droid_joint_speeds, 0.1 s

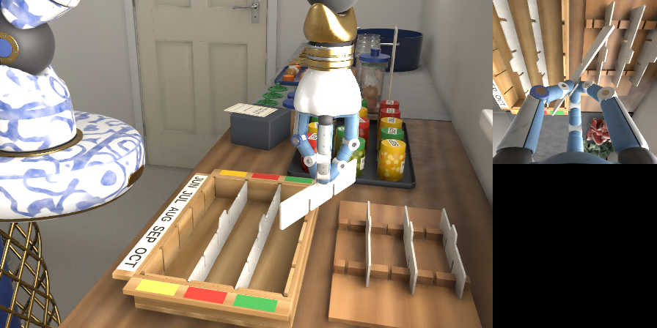R joints -13 37 -29 91 21 56 6, 567 -58 149, 2 0 -100, 89 -46 1, 0, tips 0 -10 146, 6 4 146, -6 4 146. Torso joints 580. Base. Camera 611 -691 427, -22 89 -39, 97 24 0

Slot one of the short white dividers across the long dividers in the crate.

[-0.07, -0.15, -0.21, 0.34, 0.06, -0.16, 0.49, 1.00, 0.000, 0.000, 0.000, 0.011, -0.013, 0.000, -0.010, -0.003, 0.001, 0.000, 0.000, 0.000, 0.00]
